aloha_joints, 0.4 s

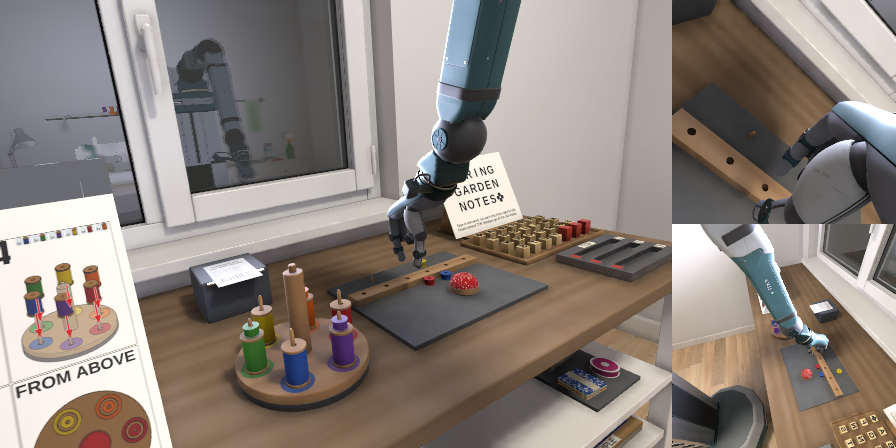R joints -1 81 83 -19 0, 643 26 72, -3 0 -100, 100 2 -3, 16, tips 15 25 125, 16 68 126, 6 43 74. Torso joints 863. Base. Camera 97 427 323, 87 -42 -26, -45 -89 -9
[-0.018, 1.414, 1.445, -0.336, 0.000, 0.17, 0.015, 0.025, 0.125, 0.016, 0.068, 0.126, 0.006, 0.043, 0.074, 0.863, 0.000, 0.000, 0.000]

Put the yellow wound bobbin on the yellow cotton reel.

[0.093, 1.557, 1.092, -0.120, 0.001, 0.16, 0.016, 0.024, 0.125, 0.015, 0.068, 0.126, 0.006, 0.043, 0.074, 0.863, 0.000, 0.000, 0.000]
